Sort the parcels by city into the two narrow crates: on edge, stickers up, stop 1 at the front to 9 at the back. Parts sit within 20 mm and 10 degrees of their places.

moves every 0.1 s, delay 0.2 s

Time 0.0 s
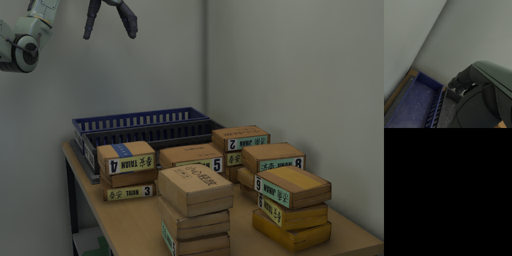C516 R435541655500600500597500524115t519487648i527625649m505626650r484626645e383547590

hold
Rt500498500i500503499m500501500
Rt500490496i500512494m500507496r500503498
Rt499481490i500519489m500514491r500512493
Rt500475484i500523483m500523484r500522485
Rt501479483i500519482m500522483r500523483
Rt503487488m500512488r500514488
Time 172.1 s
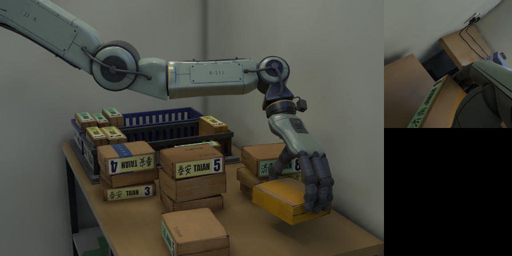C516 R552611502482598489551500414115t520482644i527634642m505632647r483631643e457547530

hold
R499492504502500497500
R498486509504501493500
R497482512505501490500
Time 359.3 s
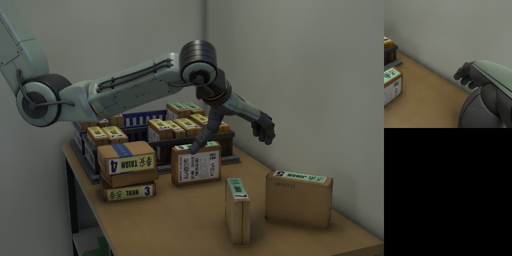C516 R518593529487597522579497561115t520465635i527646635m505647635r484647631e425560515

R500500473492471491500
R502500473493471489500
R503501473494472488500
R504506474496472489500
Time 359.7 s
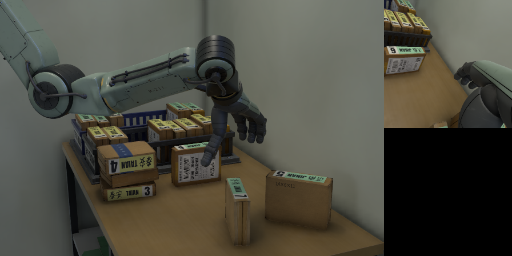C516 R518593515497600504539498592115t520465635i527646635m505647635r484647631e433554509

R504517475497473489500
R503523480498476490500
R502520487499483492500
R502513492499490495500
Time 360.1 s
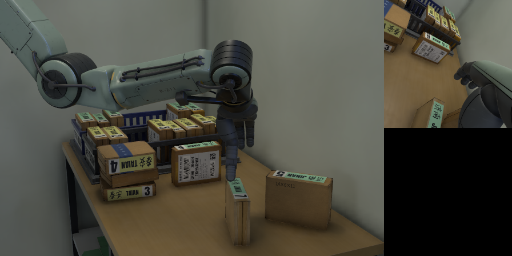C516 R520600504513599502499498600115t520465635i527646635m505647635r484647631e438548504

hold
hold
hold
R500500500
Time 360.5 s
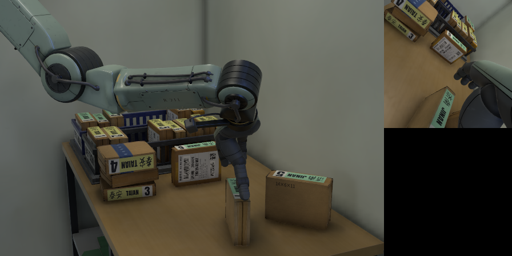C516 R521603502518598503489499599115t520465635i527646635m505647635r484647631e440546502

R500502500
R500504501
R500508501500501500500
R499514502500502500500
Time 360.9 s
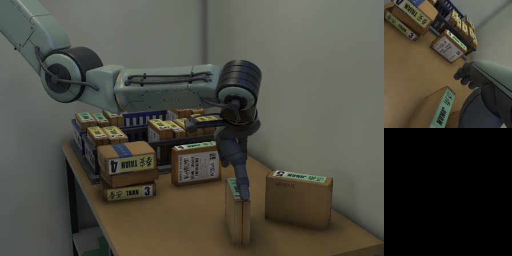C516 R521604502518598503490499599115t520465635i527647635m505647635r484647631e440546502

R499516502500502500500t500501500i500499500m500499500
R500512501
R500507501500501500500
hold
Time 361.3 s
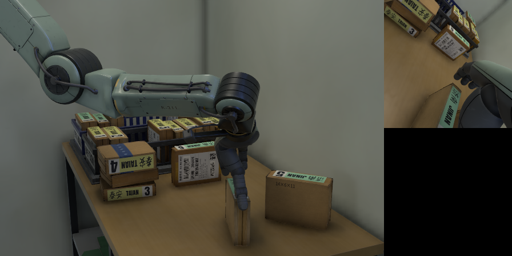C516 R521610503517598502492499600115t520466635i527645635m505646635r484647631e439547503

hold
R500500500
Rt500501501i500498502m500498502r500497503
Rt500504502i500496504m500496504r500495504
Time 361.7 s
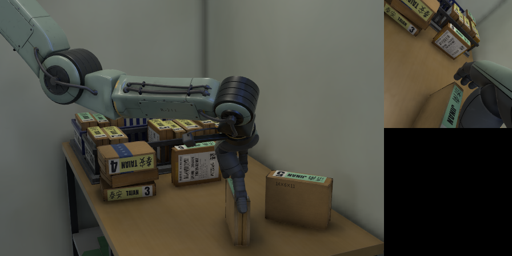C516 R521611503517598502493499600115t520466635i527645635m505646635r484647631e439547503

Ri500496504r500494504
Ri500495504m500496504r500494504
Ri500494505m500495504r500495504
Ri500494504m500495504r500496503
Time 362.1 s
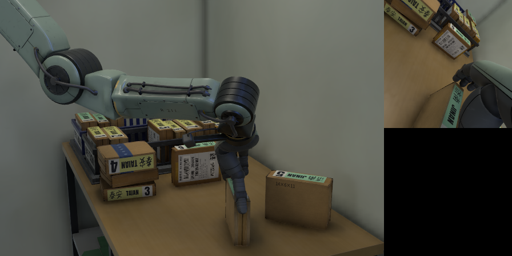C516 R521611503517598502493499600115t520469637i527641639m505642640r484641636e439547503

Ri500493504m500494504r500495503
Rt500503502i500497501m500495504r500495503
Rt500504503m500494503r500495503
Rt500505503m500494503r500496503
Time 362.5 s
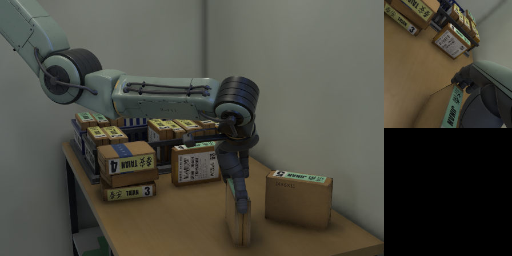C516 R521610503517598502493499600115t520472639i527635644m505634646r484634641e439547503

Rt500505503m500494503r500496503
Rm501500500r500496502
Rt500504501i500498501m500499499
Rt500509502i500494502m500497499
